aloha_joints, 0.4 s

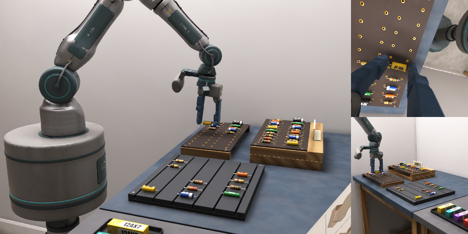R joints -6 30 105 4 51 -64, 531 66 60, -12 4 -99, -91 39 13, 50. Torso joints 161. Camera 392 -1283 394, 3 97 -23, 100 -3 -1
[-0.104, 0.529, 1.836, 0.071, 0.888, -1.115, 0.55, 0.161]

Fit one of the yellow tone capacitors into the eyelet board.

[-0.152, 0.589, 1.793, 0.089, 0.861, -1.080, 0.48, 0.161]
